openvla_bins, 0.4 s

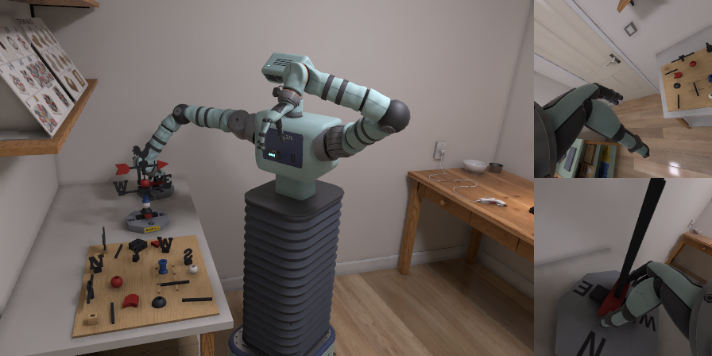R -554 20 2061, -34 67 66, 77 -20 61, 48, tips 13 -2 105, 13 79 107, 5 38 53. L 14 -100 1165, -4 94 35, 62 -25 75, 81, tips 13 10 103, 18 -89 104, 3 -90 105. Base. Camera 807, 4 -94 -34

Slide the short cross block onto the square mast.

128 132 129 128 128 128 107 127 113 127 128 140 127 128 128 128 128 128 128 128 128 128 255 128 128 128 128 128 128 128 128 128 128 128 128
